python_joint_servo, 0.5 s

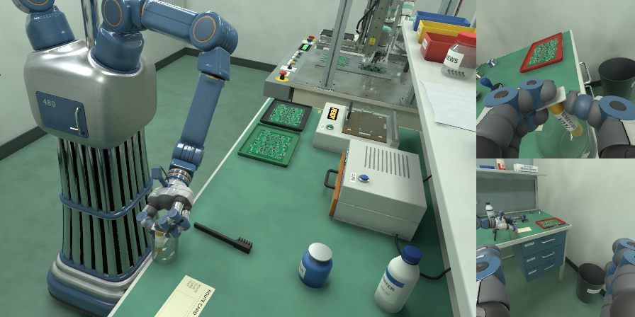R joints 30 42 9 140 106 64 -105, 410 -63 296, 57 82 -7, 82 -57 -1, 115, tips 0 -72 116, 15 70 117, -15 70 117. L joints 74 64 24 93 -58 -46 58, 498 537 106, 95 15 -28, 6 -95 -32, 10, tips 0 19 108, 16 -8 109, -16 -19 110. Torso joints 351. Camera 1004 838 672, -81 -23 -54, -33 94 9
right.servo_j([0.525, 0.737, 0.160, 2.445, 1.847, 1.123, -1.833])
right.gripper.move(0.115)
right.move_thumb(0.000, -0.072, 0.116)
right.move_index(0.015, 0.070, 0.117)
right.move_middle(-0.015, 0.070, 0.117)
left.servo_j([1.292, 1.121, 0.424, 1.624, -1.004, -0.806, 1.016])
left.gripper.move(0.010)
left.move_thumb(0.000, 0.019, 0.108)
left.move_index(0.016, -0.008, 0.109)
left.move_middle(-0.016, -0.019, 0.110)
torso.move(0.351)

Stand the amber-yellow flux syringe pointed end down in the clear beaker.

left.gripper.move(0.041)
left.move_thumb(0.000, 0.032, 0.108)
left.move_index(0.015, -0.030, 0.109)
left.move_middle(-0.015, -0.031, 0.109)
